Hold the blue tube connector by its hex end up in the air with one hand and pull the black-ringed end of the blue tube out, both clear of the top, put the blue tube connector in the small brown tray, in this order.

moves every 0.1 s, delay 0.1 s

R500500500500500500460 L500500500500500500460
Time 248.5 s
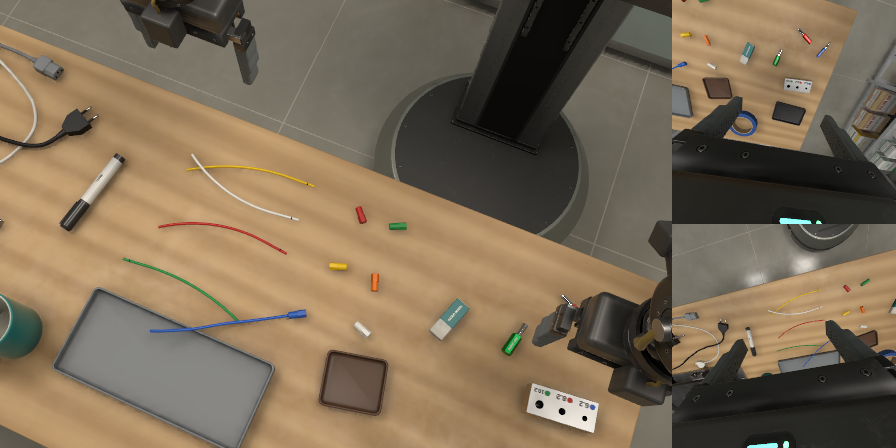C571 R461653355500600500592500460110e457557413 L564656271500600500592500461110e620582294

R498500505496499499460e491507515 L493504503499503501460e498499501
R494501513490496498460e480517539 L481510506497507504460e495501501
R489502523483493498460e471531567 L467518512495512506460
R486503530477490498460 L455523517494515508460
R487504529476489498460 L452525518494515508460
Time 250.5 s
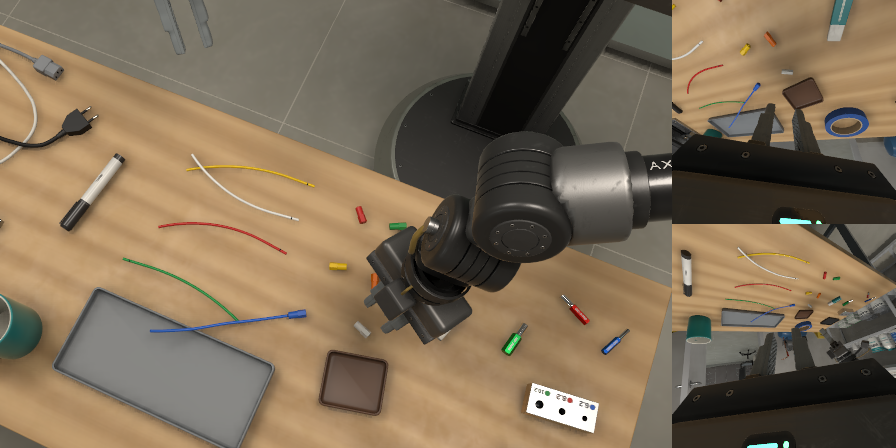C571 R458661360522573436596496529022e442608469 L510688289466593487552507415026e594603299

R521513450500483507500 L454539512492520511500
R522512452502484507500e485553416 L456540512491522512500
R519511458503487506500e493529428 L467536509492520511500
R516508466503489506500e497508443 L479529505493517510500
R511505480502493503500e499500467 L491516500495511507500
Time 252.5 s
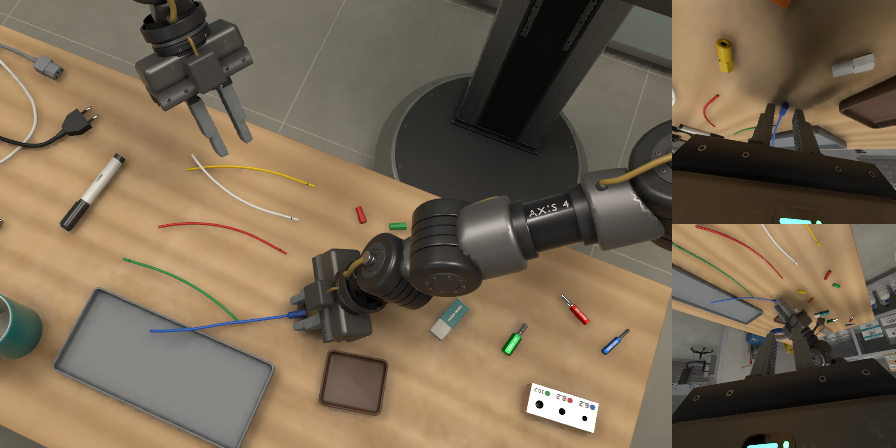C571 R469668335531578446581507558022e432634426 L485718294443582492514501401026e581634308

hold
hold
hold
L500500500500500500474
hold
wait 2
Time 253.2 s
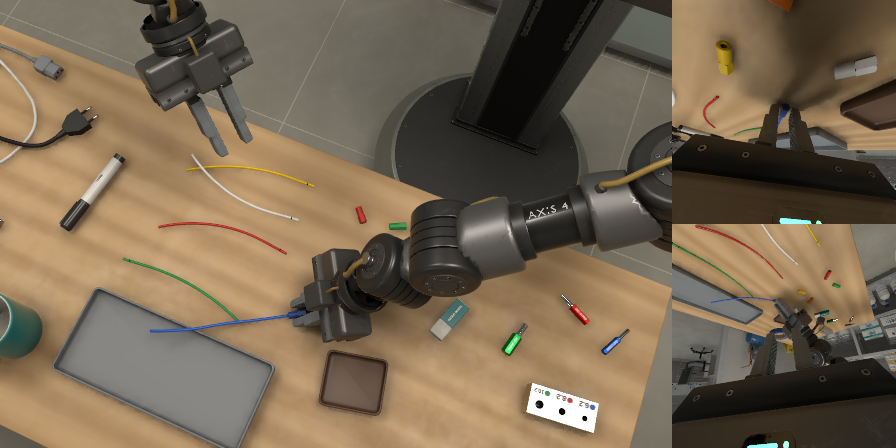C571 R469668334531578446581507558022e432634426 L485719294443582492514500401011e581635308

hold
hold
R503502494501498500500e500498492 L500496500
R508505483502495502500e500494478 L501491500
R515508469503490503500e502490458 L502482499500501500500
R520511457505486504500e506486441 L505474497500504500500
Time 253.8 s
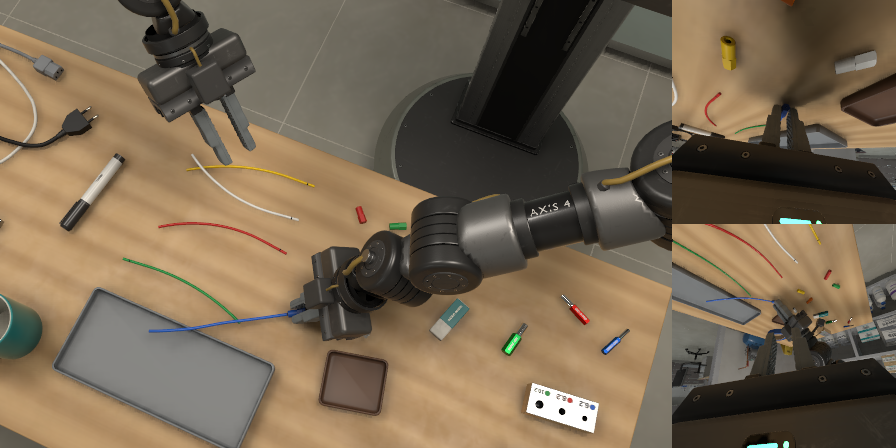C571 R471669331533579449579507561022e432633423 L485717294443582492514500401010e581634308

R524513451507484504500e512483431 L509467495500507500500
R525514449507483504500e517475430 L513466495500509500500
R525514450507482504500e524472431 L517467494500510500500
R525515451506481503500e529471431 L521469493500511500500
R526517452506479502500e536472430 L525473491500512499500
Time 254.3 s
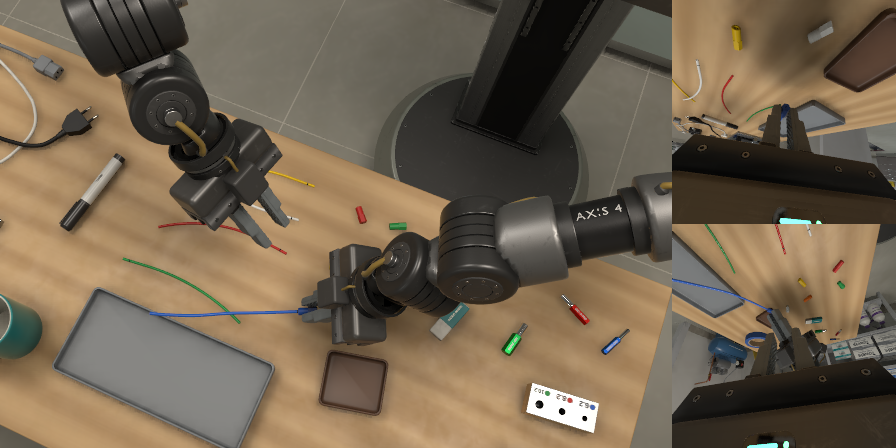C571 R482676308540586468559503581022e438624392 L491702292442582499502500400010e588622302

R526520453505477501500e546477429 L527476490500513499500
R523519461502476500500e548486438 L526481490500513500500
R519518474499478499500 L524484491500512500500
R511513487498484498500 L517490494500509500500
R505507496498492499500
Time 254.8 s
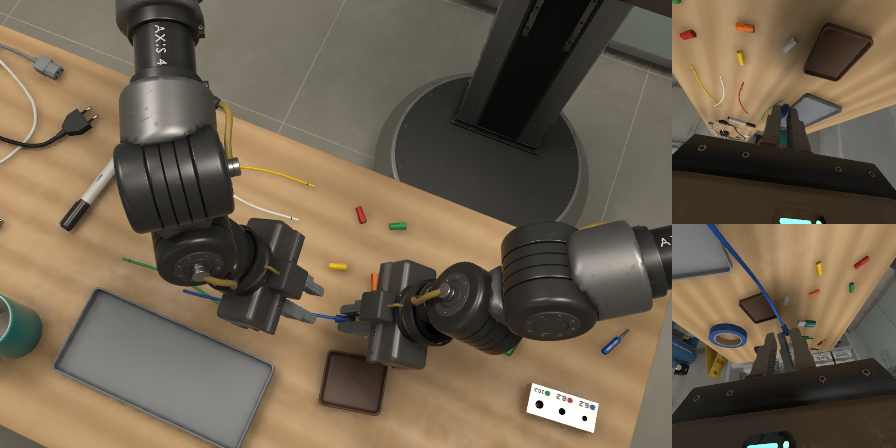C571 R492684290547587487528499596022e458615362 L502692288443582509483499401010e599612294

hold
R500500501500500500500
hold
hold
hold
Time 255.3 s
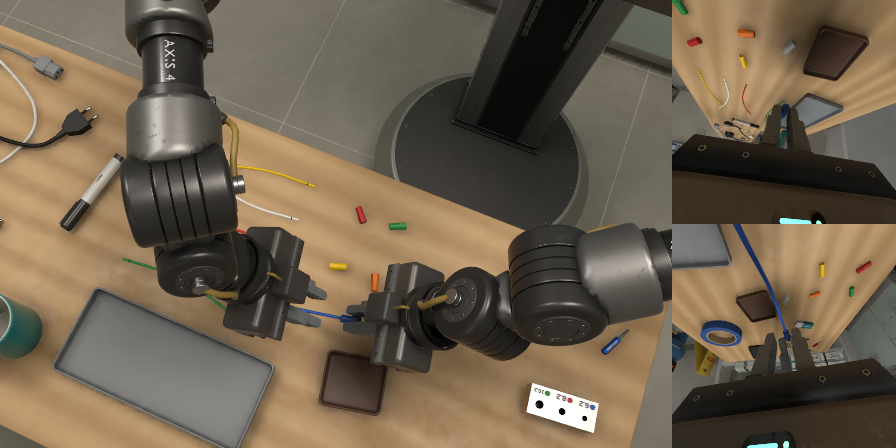C571 R493685289549586490521500598022e461615359 L504691287444582511479499402010e601611294

hold
R503505500
R506511500
R509516500
R509516500
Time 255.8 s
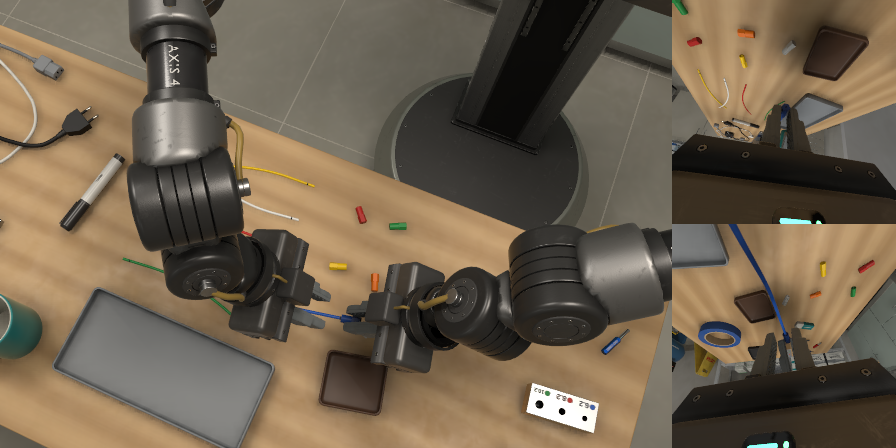C571 R494687289549586490521500598022e462617359 L504691287444582511479499402010e601611294

R508512499499500499500
R506508499
hold
hold
R500500500
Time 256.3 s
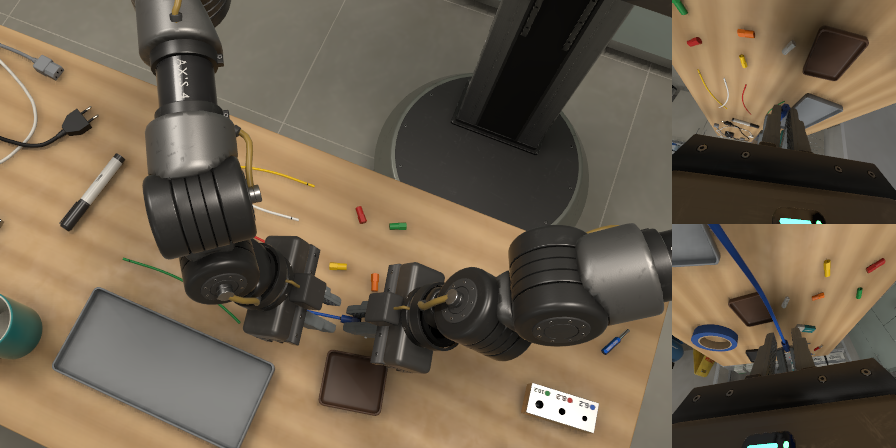C571 R498693289550586489521500598022e462621358 L504691287444582511479499402010e601611294

hold
hold
R500500501500500500478
hold
hold
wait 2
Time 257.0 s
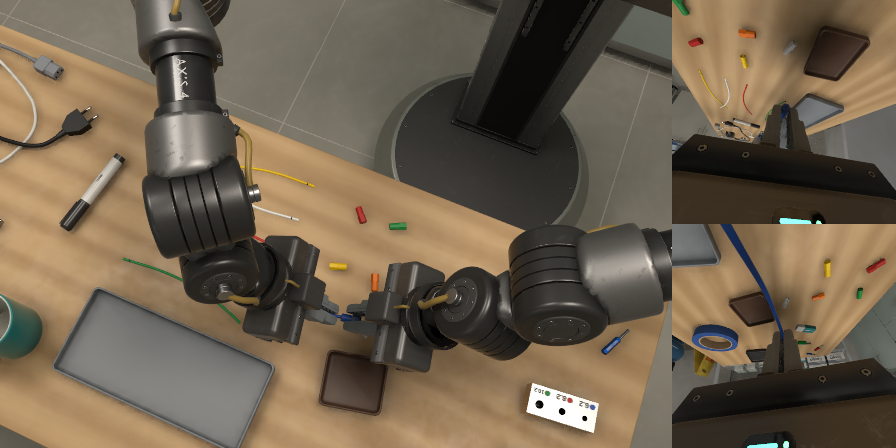C571 R497693289550586489521501598003e461621359 L504691288444582512479500402010e601611294

hold
R499500501
R497500502
R492500503
R486500504
R482500504
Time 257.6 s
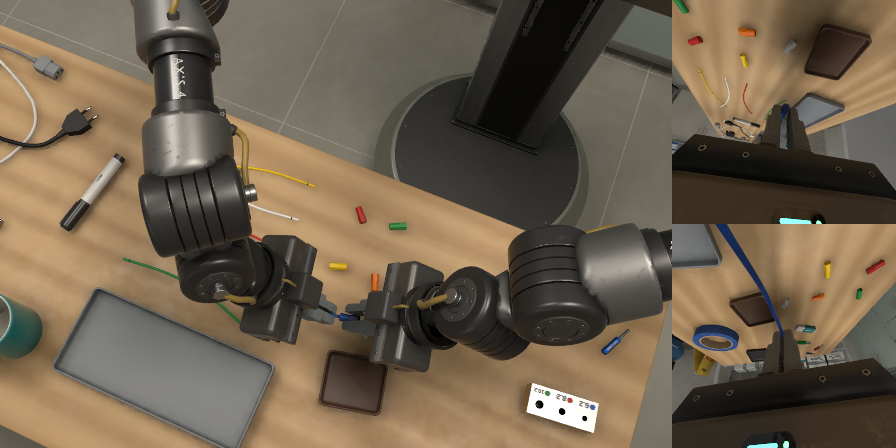C571 R497693289550586488521501598003e461621359 L503691288444582512479500402010e601611294

R484500504
R491499502
R496500502
hold
hold
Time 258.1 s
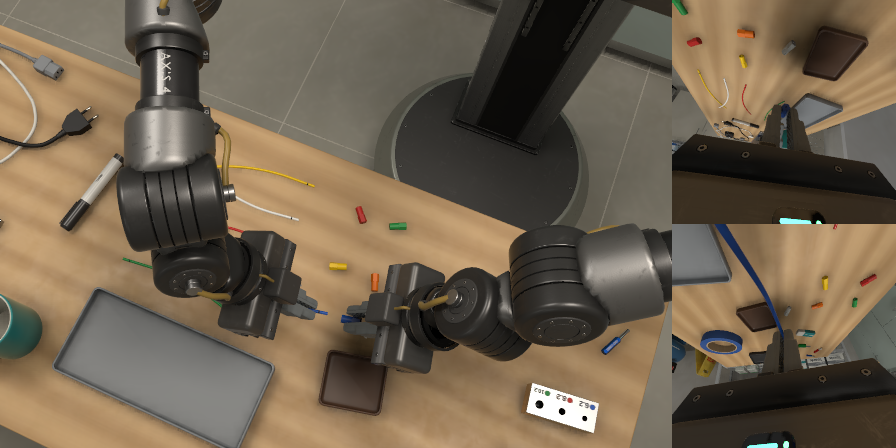C571 R491693291550586489521500598003e460620360 L504691287444582511479499402010e601611294

hold
R505503504505505499500 L501506490501494500500
R511508508510510497500 L501515478501489500500
R518520512515516495500 L502527468501484500500
R521532514517518494500 L502536465500483500500
R517542513514515495500 L501541470500483500500
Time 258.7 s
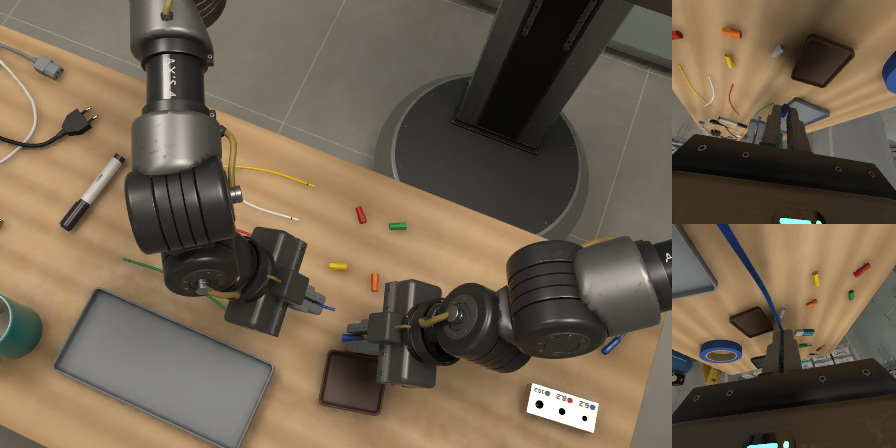C571 R494696293551585492532489594003e460623360 L504696280443582506491501400010e601616293

R511543509509510497500 L500541478499486500500
R506538505504505499500 L500536488499490500500
R503530502502502500500 L501528495499494500500
R501520501 L501519498
R501513500 L501512500
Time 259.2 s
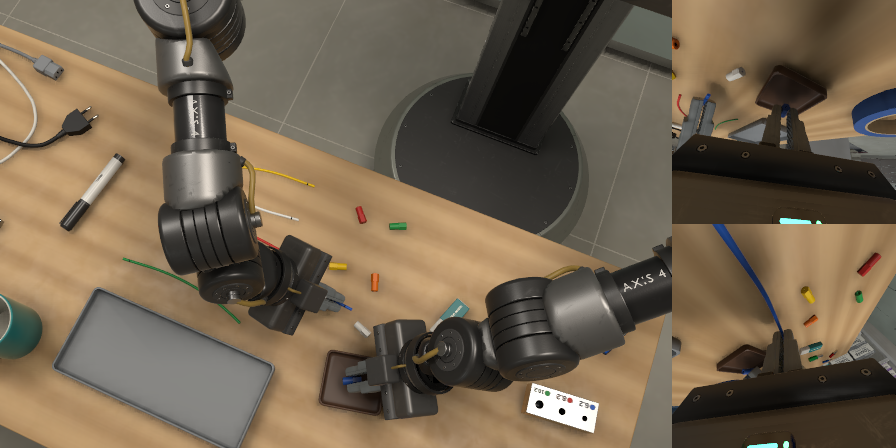C571 R499714297555584497545474585003e463636359 L504714271443582494511500401010e598630295

R500506500 L500506500e497500502
Le498498501
hold
L500499500
hold
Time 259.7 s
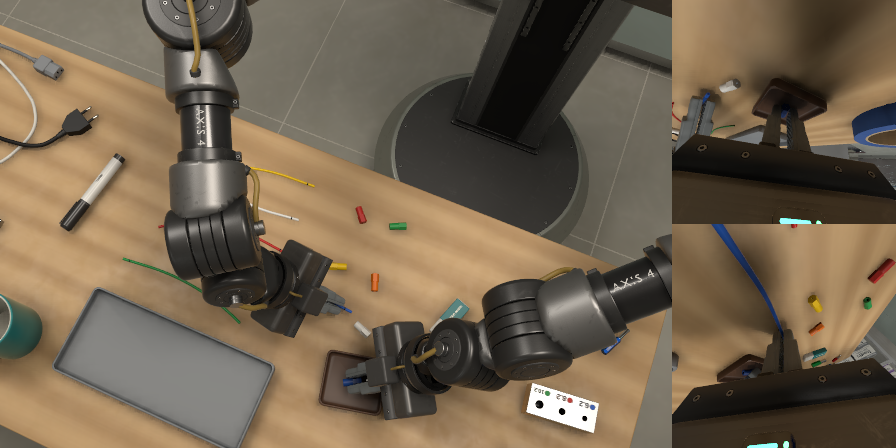C571 R499718297554584497545474585003e464638359 L505717271443582493512500401010e597632296

R500500500500500500513 L500499500500500500514
hold
hold
L500500500
hold
hold
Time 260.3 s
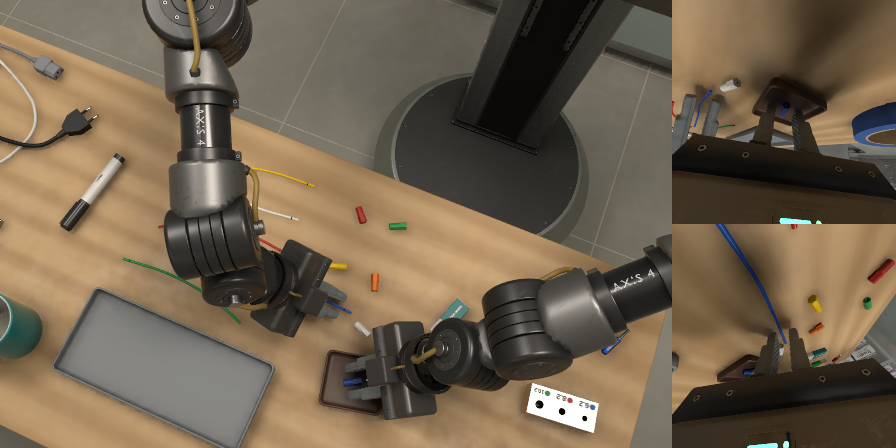C571 R499718297554584497545474585016e464638359 L505717271443582493512500401024e597632296

R500494500 L501494500
R499484500 L502485500
R495470501 L506470500
R490457501 L512458502
R486453501e490466506 L516453501
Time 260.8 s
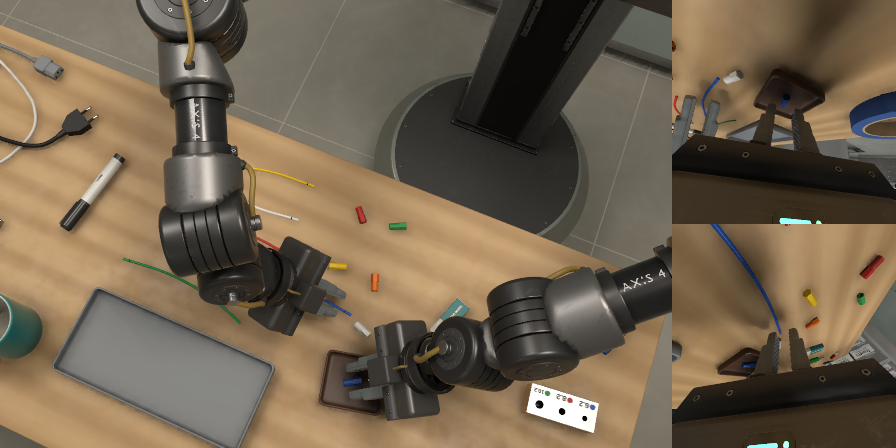C571 R499713297554584497545474585016e462635359 L505712271443582493512500401024e599628294

R486458501e492465505 L516458502
R489472502e495473504 L512472501
R493486501e498488502 L506486501
Re500497500
hold
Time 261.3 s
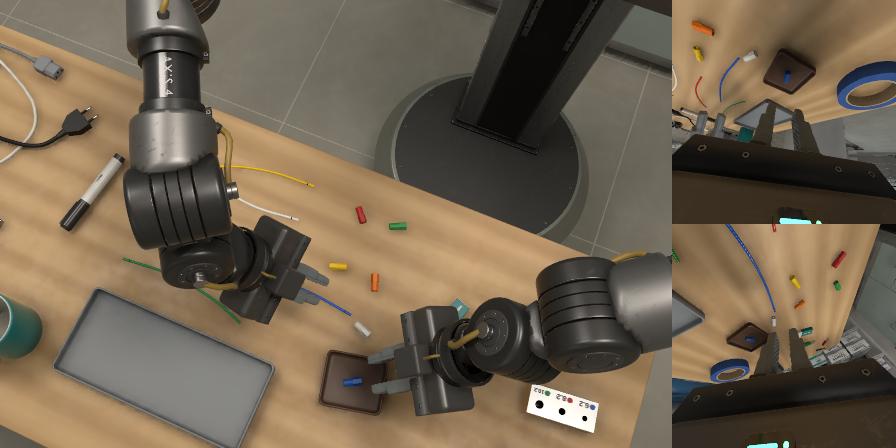C571 R493696298554584496545474585016e458623361 L511695271443582493512500401024e608616290

hold
hold
hold
hold
hold
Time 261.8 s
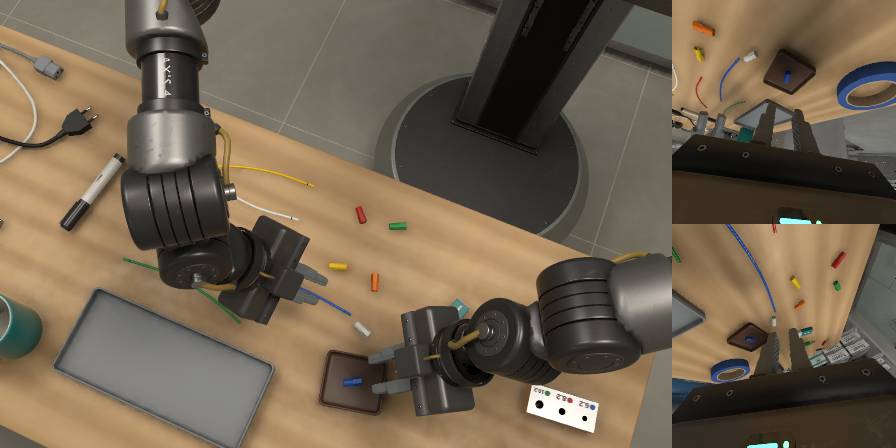C571 R493696298554584497545474585016e459623361 L511696271443582493512500401024e608616290

hold
hold
hold
hold
hold
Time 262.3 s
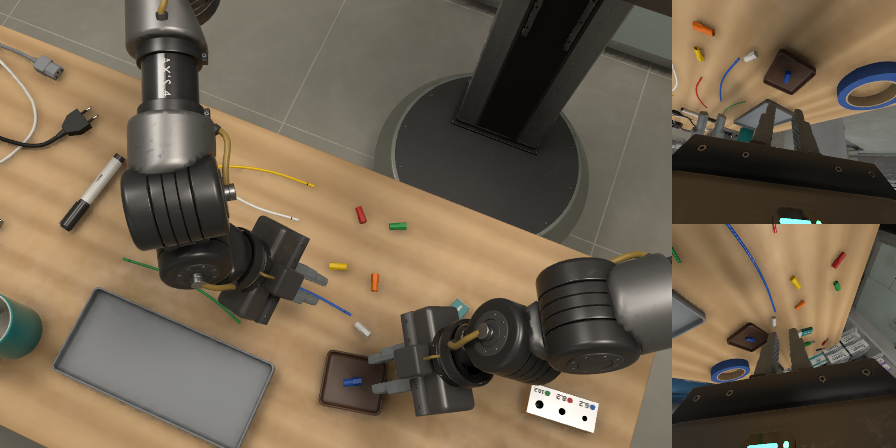C571 R493696298554584497545474585016e459623361 L511696271443582493512500401024e608616290

hold
hold
hold
hold
hold
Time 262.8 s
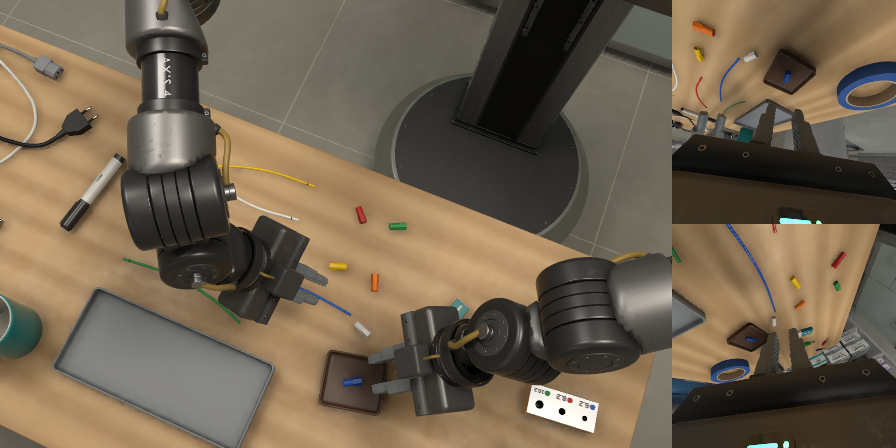C571 R493696298554584497545474585016e459623361 L511696271443582493512500401024e608616290

done
